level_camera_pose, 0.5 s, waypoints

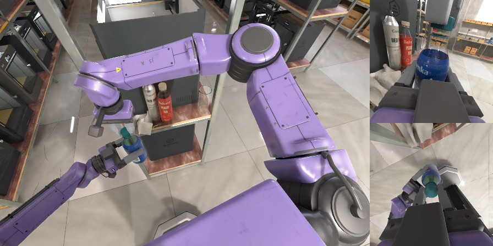R -197 449 289, 0 100 0, 100 0 6, 32. L -189 554 294, 82 1 58, 58 0 -82, 69. Camera 699, 0 81 58, 100 0 0
R451612322500600500600500506032 L453639324582501558558500418069

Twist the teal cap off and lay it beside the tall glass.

R451611322500600500572500570022 L453638323582500558558500418062
